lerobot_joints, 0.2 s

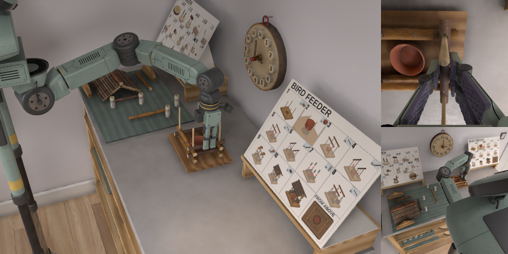R joints -11 106 96 77 73 88 -63, 753 -281 88, -1 0 -100, -3 -100 0, 14. Torso joints 604. Base. Camera 233 -1357 982, 32 76 -57, 92 -38 1
{"j1.pos": -11.0, "j2.pos": 106.0, "j3.pos": 96.2, "j4.pos": 77.5, "j5.pos": 72.7, "j6.pos": 87.8, "j7.pos": -63.5, "grip.pos": 12, "t1.pos": 604.2, "forward.pos": 0.0, "left.pos": 0.0, "turn_left.pos": 0.0}

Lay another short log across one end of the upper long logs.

{"j1.pos": -11.0, "j2.pos": 105.8, "j3.pos": 96.3, "j4.pos": 77.6, "j5.pos": 72.8, "j6.pos": 87.7, "j7.pos": -63.5, "grip.pos": 7, "t1.pos": 604.2, "forward.pos": 0.0, "left.pos": 0.1, "turn_left.pos": 0.0}
